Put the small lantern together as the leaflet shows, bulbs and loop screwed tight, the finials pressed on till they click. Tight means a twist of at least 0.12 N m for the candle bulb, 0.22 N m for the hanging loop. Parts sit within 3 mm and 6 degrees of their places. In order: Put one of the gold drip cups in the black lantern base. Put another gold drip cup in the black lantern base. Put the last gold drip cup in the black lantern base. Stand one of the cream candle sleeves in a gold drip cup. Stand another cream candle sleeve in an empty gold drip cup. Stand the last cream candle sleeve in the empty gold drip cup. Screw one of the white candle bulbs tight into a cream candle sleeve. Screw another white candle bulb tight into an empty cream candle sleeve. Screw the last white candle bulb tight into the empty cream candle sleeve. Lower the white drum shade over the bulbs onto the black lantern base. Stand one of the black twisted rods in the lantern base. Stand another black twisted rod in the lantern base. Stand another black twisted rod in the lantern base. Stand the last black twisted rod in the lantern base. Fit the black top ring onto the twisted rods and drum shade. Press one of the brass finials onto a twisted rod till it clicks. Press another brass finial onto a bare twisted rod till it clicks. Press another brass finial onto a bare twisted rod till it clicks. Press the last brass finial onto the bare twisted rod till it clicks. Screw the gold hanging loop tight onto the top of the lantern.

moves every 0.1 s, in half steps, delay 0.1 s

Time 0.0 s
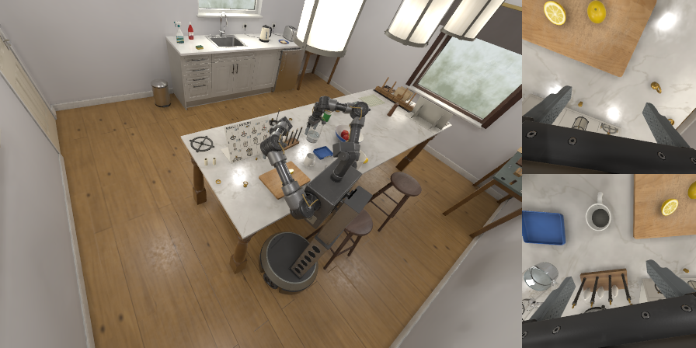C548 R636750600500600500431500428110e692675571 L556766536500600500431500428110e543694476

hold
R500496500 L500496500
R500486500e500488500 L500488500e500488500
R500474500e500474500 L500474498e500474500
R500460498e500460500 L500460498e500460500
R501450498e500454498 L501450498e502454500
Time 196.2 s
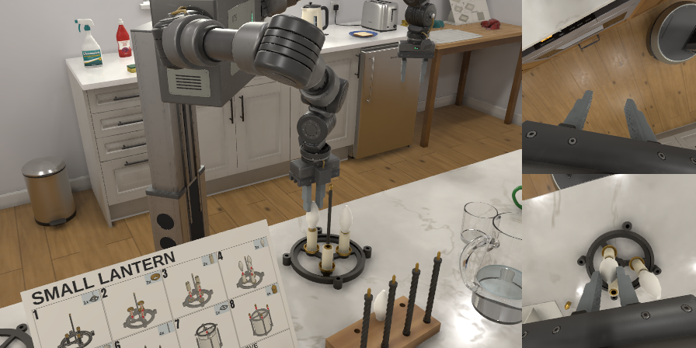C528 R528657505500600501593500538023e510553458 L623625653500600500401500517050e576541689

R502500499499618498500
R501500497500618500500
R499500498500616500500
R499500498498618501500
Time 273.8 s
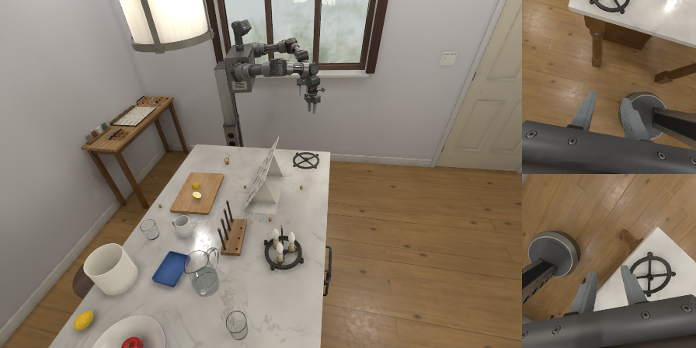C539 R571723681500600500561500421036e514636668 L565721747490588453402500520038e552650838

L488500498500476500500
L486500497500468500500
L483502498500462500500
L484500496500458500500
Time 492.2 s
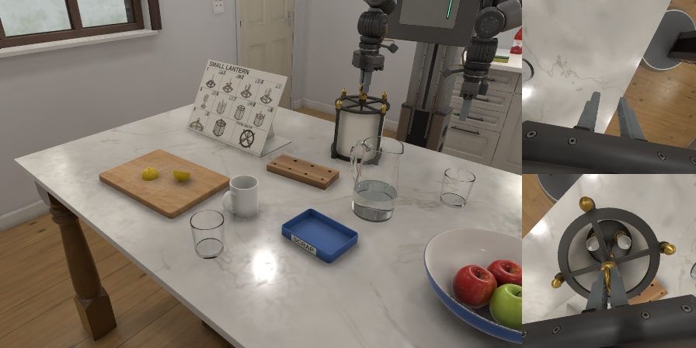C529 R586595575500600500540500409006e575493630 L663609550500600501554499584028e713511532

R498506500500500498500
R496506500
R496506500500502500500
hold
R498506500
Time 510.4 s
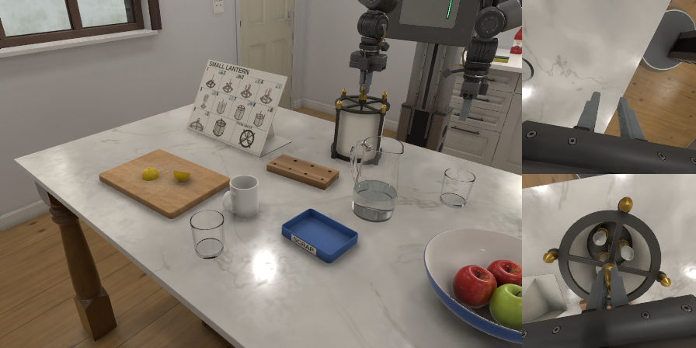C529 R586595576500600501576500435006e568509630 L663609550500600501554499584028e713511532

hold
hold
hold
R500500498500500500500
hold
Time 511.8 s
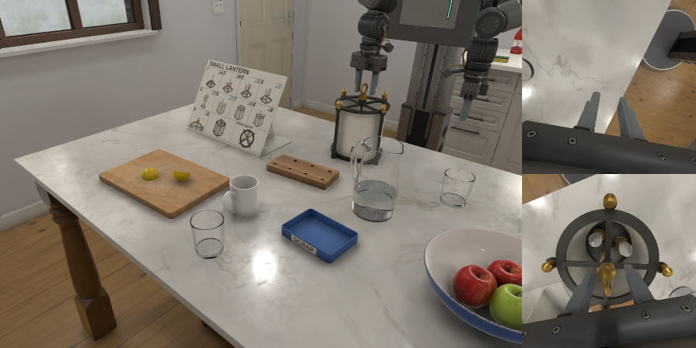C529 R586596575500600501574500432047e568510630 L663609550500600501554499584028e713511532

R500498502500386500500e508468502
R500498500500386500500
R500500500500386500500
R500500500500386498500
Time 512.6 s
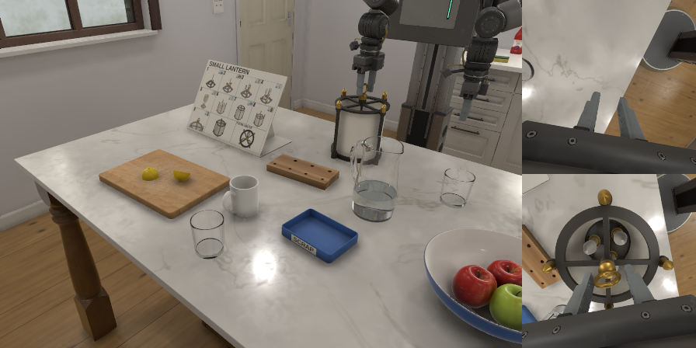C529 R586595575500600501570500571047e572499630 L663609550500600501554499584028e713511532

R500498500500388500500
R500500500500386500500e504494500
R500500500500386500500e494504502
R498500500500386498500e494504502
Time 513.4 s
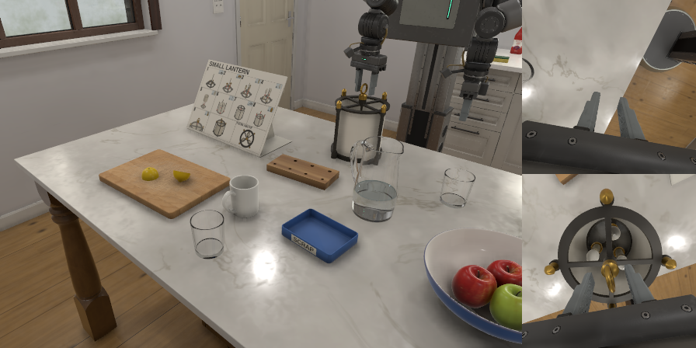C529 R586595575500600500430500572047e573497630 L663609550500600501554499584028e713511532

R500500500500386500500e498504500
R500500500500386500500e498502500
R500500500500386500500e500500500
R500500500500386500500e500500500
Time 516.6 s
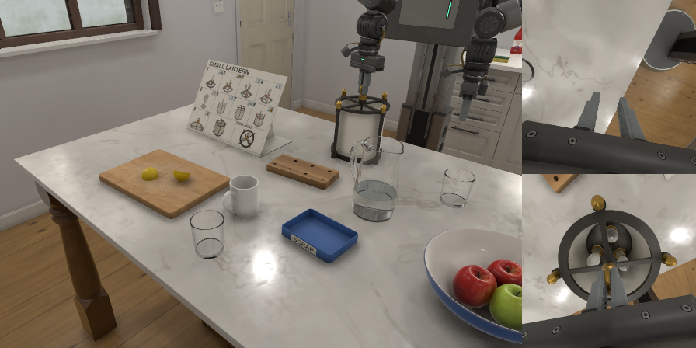C529 R585596574499600500455500589006e568506630 L662609550500600501554499584028e713511532

R514500502500618500500e504500498
R514500500500620500500e506494498
R514500498500620500500e506500496 L506500500
R514500496500618500500e506500496
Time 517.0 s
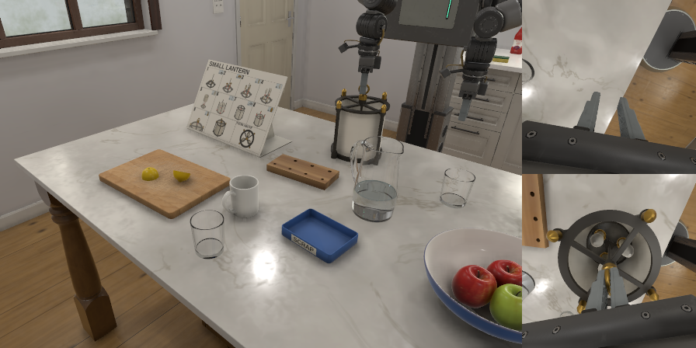C529 R585596575499600500535500594006e568506630 L662609550500600501554499584028e713511532

R514500496500618500500e504506496
R512500494500620500500e504500498
R512500494500618500500e504500498
R510500492500618500500e504500498
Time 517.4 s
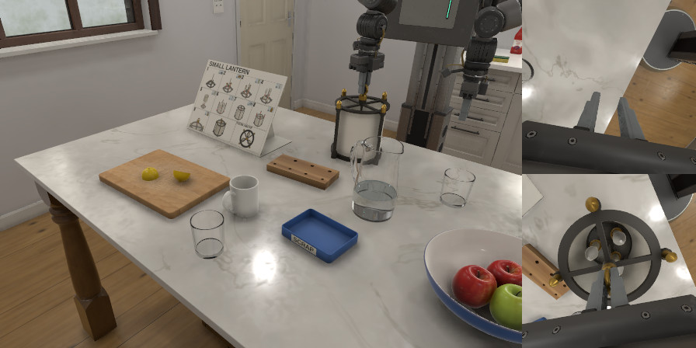C529 R585596576499600500593500538006e568507630 L663609550500600501554499584028e713511532

R508500492500620500500e500510498
R506500492500620500500e500508498 L500500496
R506500492500612500500e500510498
R504500494500574500500e500510498 L500502498
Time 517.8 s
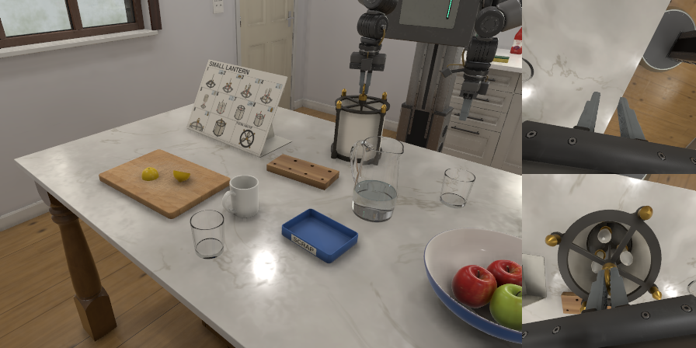C529 R586596576500600501591500459006e568508630 L663609550500600501554499584028e714511532

R502500494500534500500
R502500494
hold
hold
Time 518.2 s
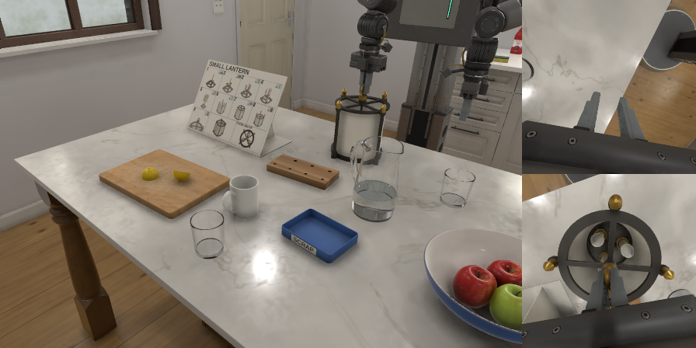C529 R586596576500600500572500431006e567509630 L663609550500600501554499584028e713511532

R500500498500500500500
hold
hold
hold
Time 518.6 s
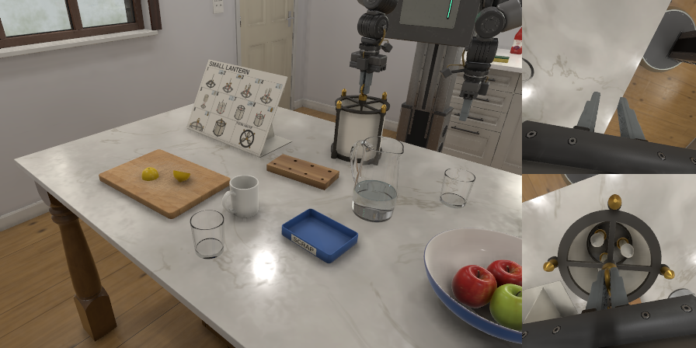C529 R586596576500600500572500430006e567509630 L663609550500600501554499584028e713511532

R500500500500500500500
hold
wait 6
R500500498500498500540
R502500496500496500540
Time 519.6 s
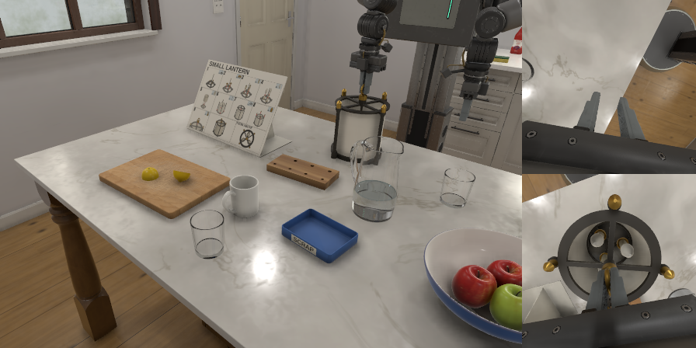C529 R586596576500600500572500430006e567509630 L663609550500600501554499584028e713511532

R502500494500496500540
R502500494500490500540
R500500498500454500500
R500500500500416500500
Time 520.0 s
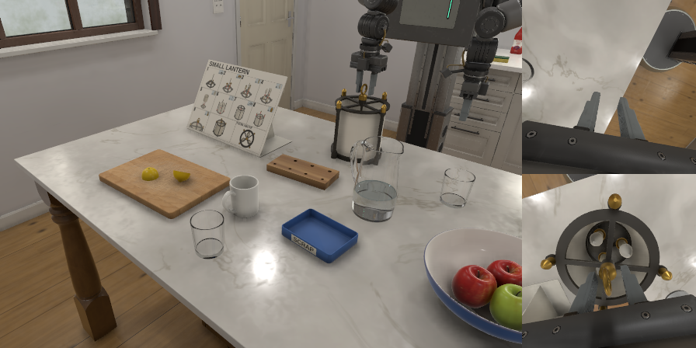C529 R586596575500600500576500435043e568509630 L663609550500600501554499584028e713511532

R500500502500392500500
R500500502500386500500e510472500
R500498502500384500500
R500498500500386500500
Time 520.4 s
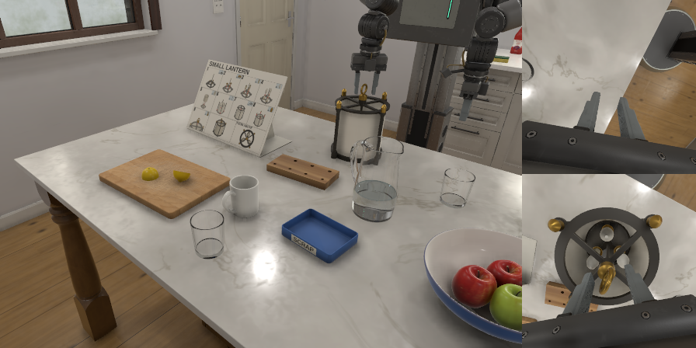C529 R586596575500600500600500501047e569505630 L663609550500600501554499584028e713511532

R500500500500386500500e516470498
R500500500500386500500
R500498500500386500500
R500500502500386498500
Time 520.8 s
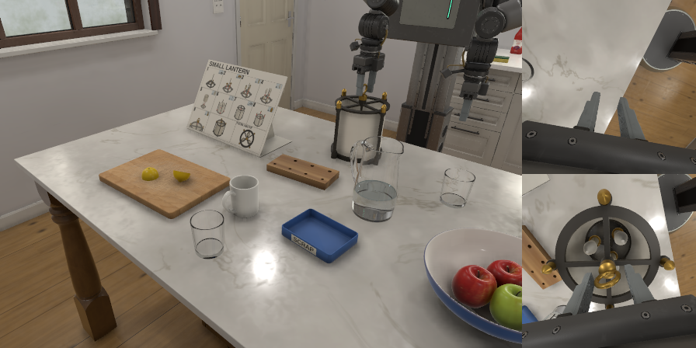C529 R586596575499600500571500571047e572499629 L663609550500600501554499584028e713511532

R500498500500386498500e502492502
R500500500500386500500
R500500500498386500500e496500502
R500500500498386500500e494502502
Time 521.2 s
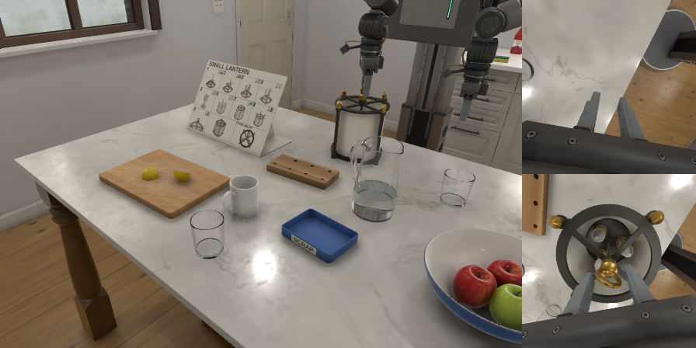C529 R586596575499600500501500600047e574497629 L663609550500600501554499584028e713511532

R500500502500386500500
R500500500500386500500e500500500
R500498500500386500500e496504502
R500500500500386500500
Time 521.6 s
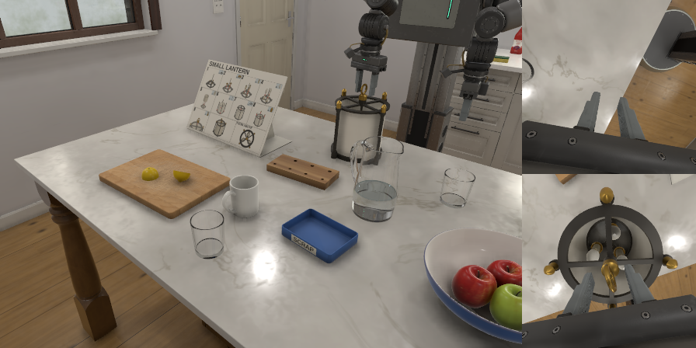C529 R586596575500600500430500572047e574496629 L663609550500600501554499584028e713511532

R500500500500386500500e500498502
R500500500500386500500e496502502
R500498502500386498500
R500500502500386500500e498498502
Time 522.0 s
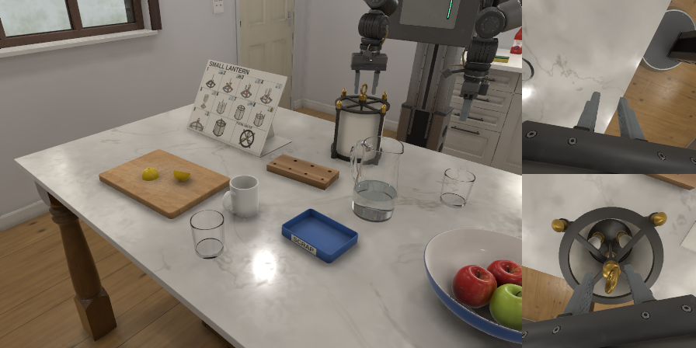C529 R586596575500600500400500502047e573497630 L663609550500600501554499584028e713511532

R500500500500386500500e496504502
R500500500500386500500
R500500500500386500500e500500500
R500500500500386500500e498504500
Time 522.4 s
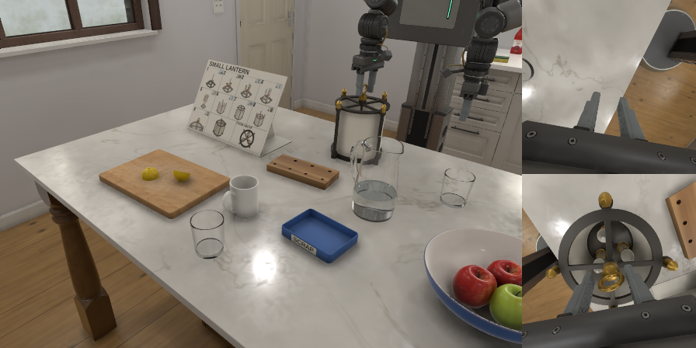C529 R586596575500600500427500432047e574497630 L663609550500600501554499584028e713511532

R500500500500386498500e496506500
R500498500500386498460e500500500
R500500502500386500460
R500500502500392500460
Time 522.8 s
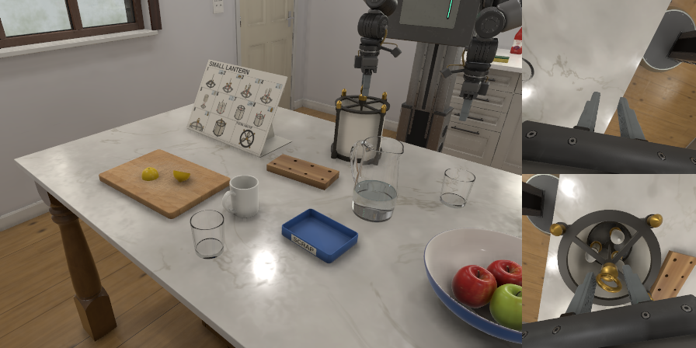C529 R586596575501600500496500400035e573497630 L663609550500600501554499584028e713511532

R500500500498430500471
hold
R498500496500496500500
R498500496500508500500
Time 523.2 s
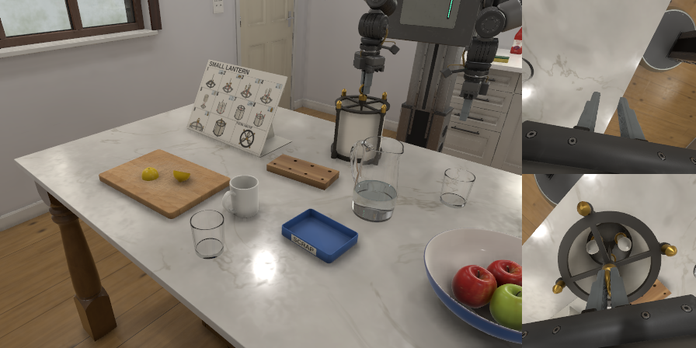C529 R587596575500600500536500407006e575494630 L663609550500600501554499584028e713511532

R498500496500544500500
R498500496500586500500
R496500496500612500500
R496500498500616500500
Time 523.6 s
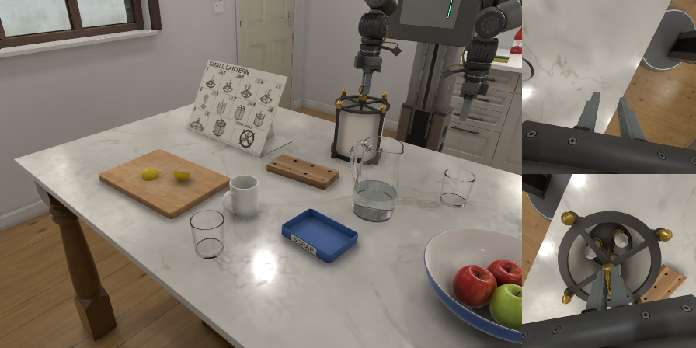C529 R587596575500600500501500400006e574496630 L663609550500600501554499584028e713511532

R496500500500616500500
R498500502500616500500
R498500504500616500500
R500500506500616500500
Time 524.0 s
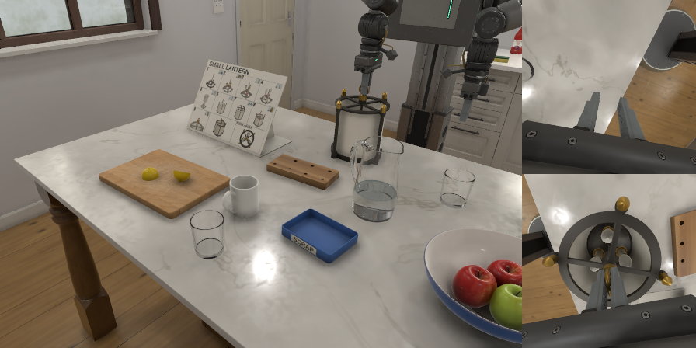C529 R586596574500600499431500428006e570501630 L663609549500600501554499584028e713511532

R500500506500616500500
R502500508500616500500e494516500
R504500508500614500500e496512500
R506500510500614498500e498502500
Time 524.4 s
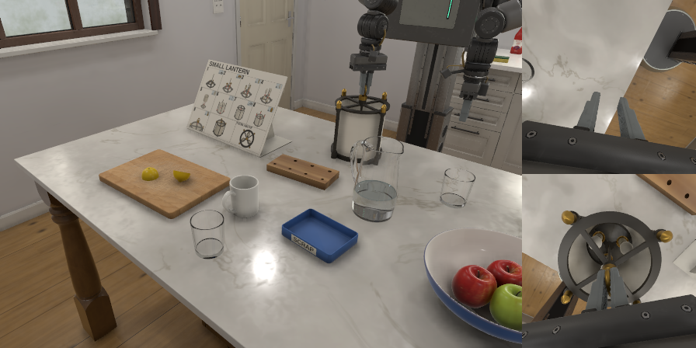C529 R585596573500600499400500497006e568506630 L663609549500600501554499584028e713511532

R508500510500616498500e498504500
R510500510500616500500e502496500
R510500508500616498500e500500500
R512500508500614498500e502500498
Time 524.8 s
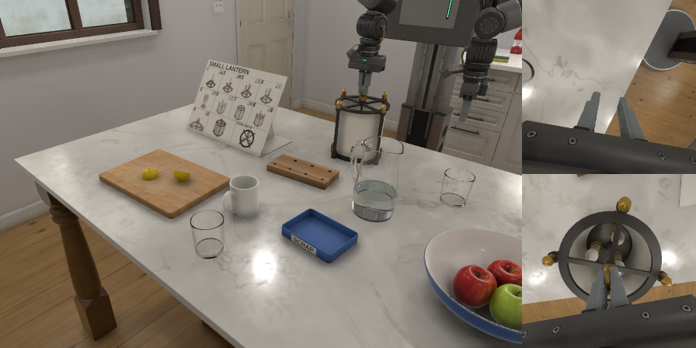C529 R585596574499600499427500568006e568506630 L662610549500600501554499584028e713511532

R514500506500614500500e502502498
R516500506500614500500e502504498
R516500502500614498500e502504498
R516500502500614498500e506498496
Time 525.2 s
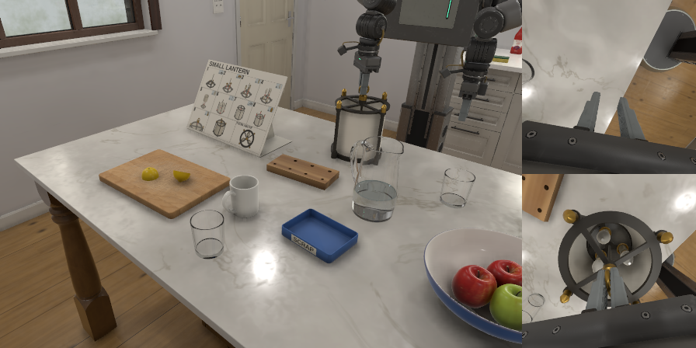C529 R584596575499600500496500600006e568506630 L662609550500600501554499584028e713511532

R518500498500614500500e506502496 L506498500
R518500498500616500500e506500496
R516500496500614498500e504504496
R514502494500614498500e504498498
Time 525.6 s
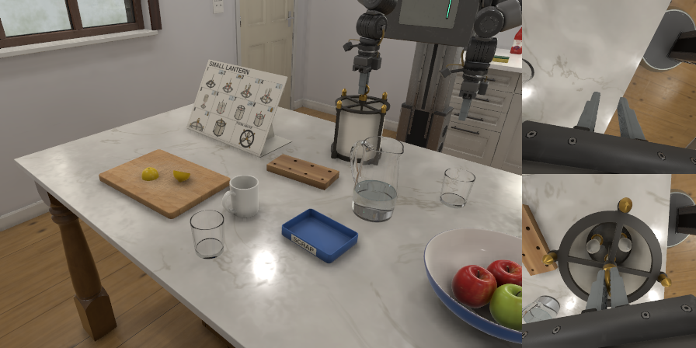C529 R585596576499600500567500575006e568506630 L662609550500600501554499584028e713511532

R514502492500616498500e506500496
R512500490500614500500e506502496
R510500490500614500500e502506498 L502502496
R508500490500616500500e502506498
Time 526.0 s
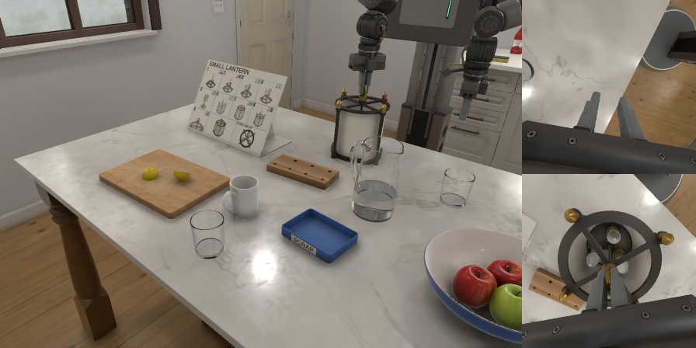C529 R585596576500600501600500507006e568506630 L663609550500600501554499584028e713511532

R506500490500616500500e500512498 L500502496
R504500490500608500500e498518498
R502500490500572500500
R502500490500534500500
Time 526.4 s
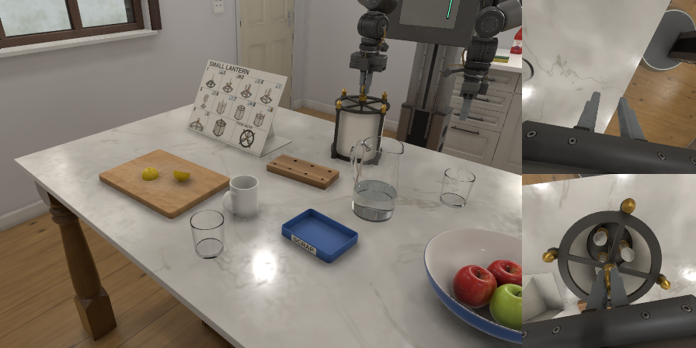C529 R586596576500600501579500439006e567509630 L663609550500600501554499584028e713511532

hold
hold
R500500492
R500502496
hold
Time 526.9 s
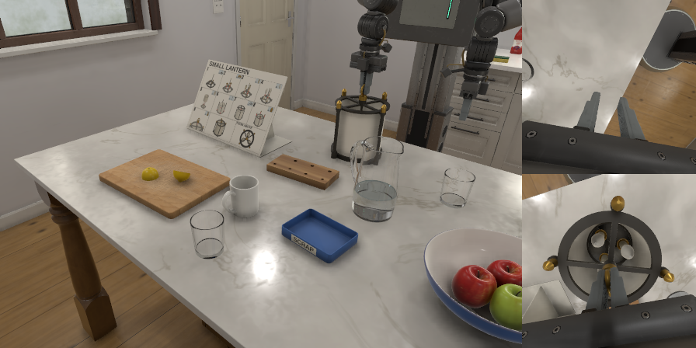C529 R586596576500600500574500433006e567510630 L663609550500600501554499584028e713511532

hold
hold
R500500498
hold
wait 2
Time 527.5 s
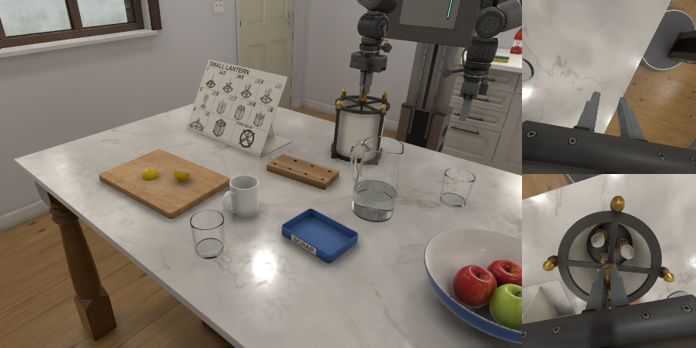C529 R586596576500600500574500433006e567509630 L663609550500600501554499584028e713511532

R500500500
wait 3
R500500496500500500540
R500500492500498500540
R500500492500498500539
R500502496500490500500
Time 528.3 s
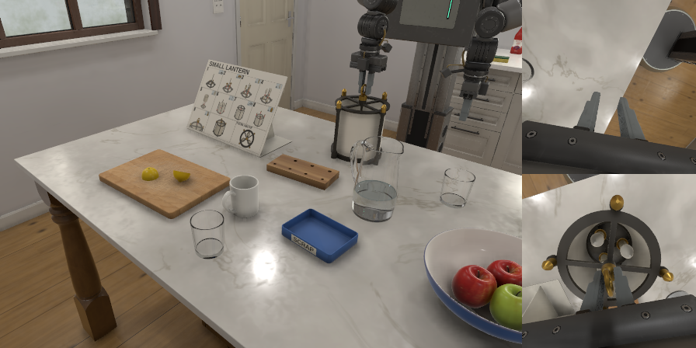C529 R586596575500600500574500433023e567509630 L663609550500600501554499584028e713511532

R500500500500456500500
R500500502500414500500
R500498502500390500500
R500498502500384500500e510470500
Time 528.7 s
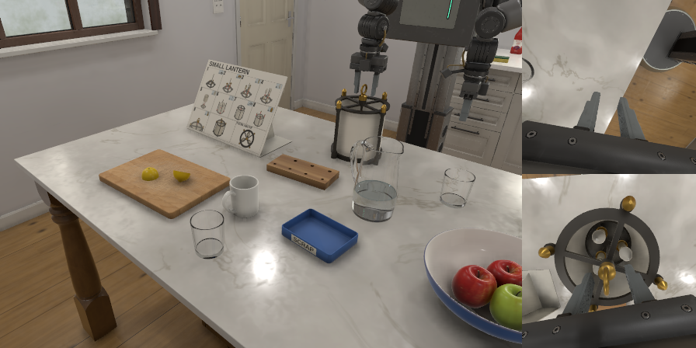C529 R586596575500600500590500456048e568508630 L663609550500600501554499584028e713511532

R500500500500384500500
R500500500500384500500
R500500500500386500500e516470498
R500498500500386500500
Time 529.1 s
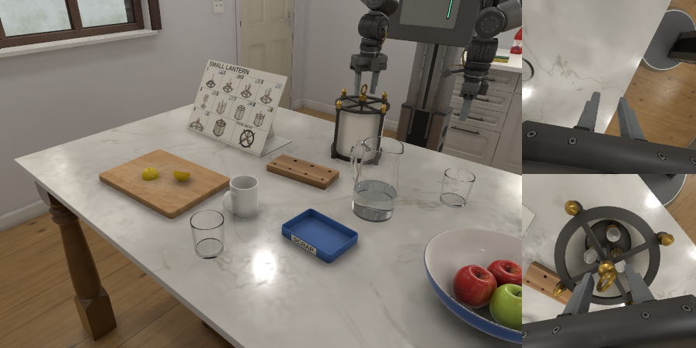C529 R586596575500600501594500534048e570503630 L663609550500600501554499584028e713511532

R500498500500384500500
R500500502500384500500
R500500502500382498500e504488502
R500500500500384498460e498498502
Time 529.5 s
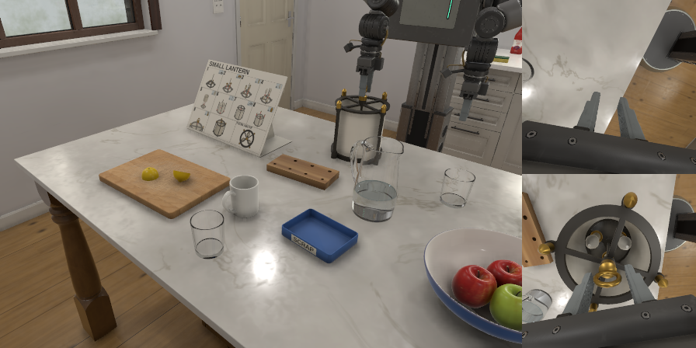C529 R586596575499600500543500590048e574497629 L663609550500600501554499584028e713511532

R498500500500384500460e496502502
R498500500498392500460e496500502
R500500502500428500500e494506502
hold
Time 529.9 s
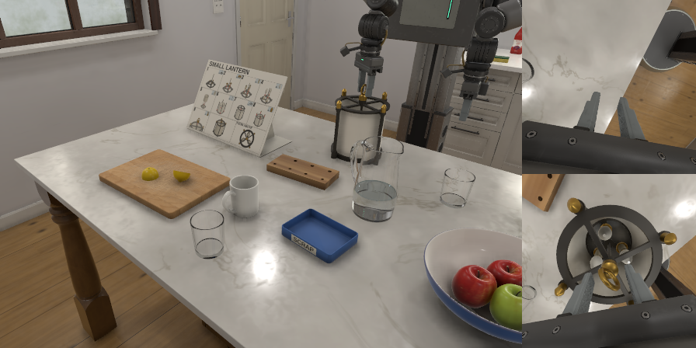C529 R586596575500600500467500595048e573497629 L663609550500600501554499584028e713511532

R502500500500496500460
R500500500500504500470
R500500498500520500500
R500500496500538500500
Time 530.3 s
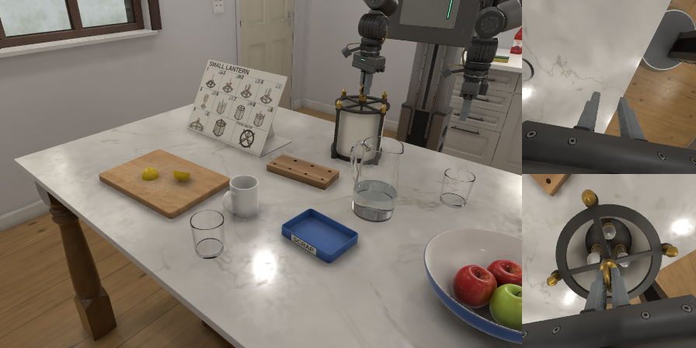C529 R586596575500600500456500590007e573498630 L663609550500600501554499584028e713511532

R500500496500550500500
R500500498500550500500
R500500498500534500500
R500500498500518500500
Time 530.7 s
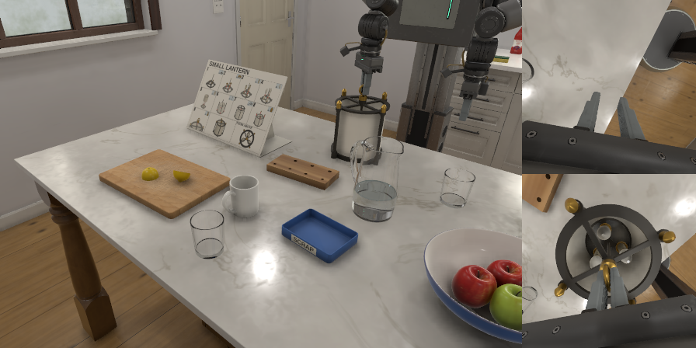C529 R586596575500600500481500598006e571500630 L663609550500600501554499584028e713511532

hold
hold
R500500498500504500523
hold
hold
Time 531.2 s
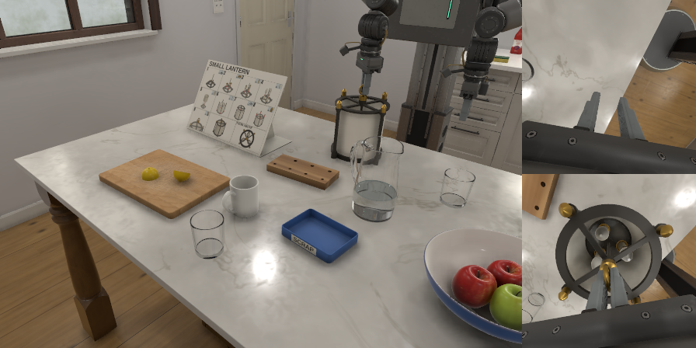C529 R586596575500600500488500599006e571501630 L663609550500600501554499584028e713511532

hold
hold
hold
R500494502
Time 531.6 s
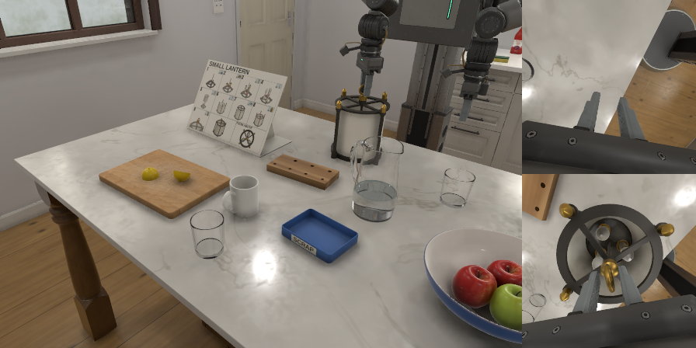C529 R586596575500600500489500599029e571501630 L663609550500600501554499584028e713511532

R500472502
R498448502500500500530
R494436512
R486438528
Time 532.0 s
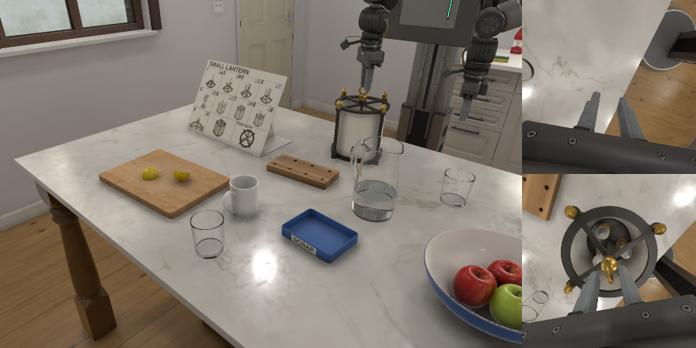C529 R586590575500600500489500599036e571498631 L663609550500600501554499584028e713511532

R473460558500502500500
R457486584500504500500
R449502597500506500500
R447506601502506500500e425488575
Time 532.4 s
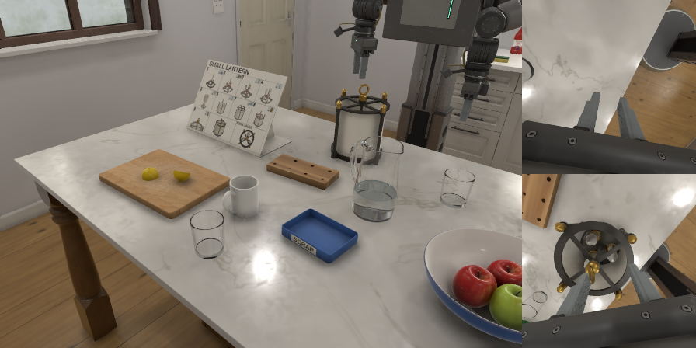C529 R580583587499600499491500600059e563491639 L663609550500600501554499584028e713511532

R449506599502506500500e431490577
R453506598e435492581
R453506598500504498500e439496585
R451506600500506498500
